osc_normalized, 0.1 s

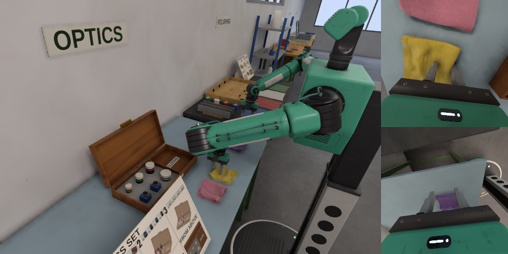R 432 -412 138, 1 14 -99, -100 0 -1, 50. L 441 67 14, -3 0 -100, 100 0 -3, 35. Base. Camera 155 1039 829, 38 -79 -48, -88 -46 6

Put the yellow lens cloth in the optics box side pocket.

[0.000, 0.000, 0.000, 0.000, 0.000, 0.000, 0.10, -0.007, 0.000, 0.000, 0.000, 0.000, 0.000, 0.43, 0.000, 0.000, 0.000]
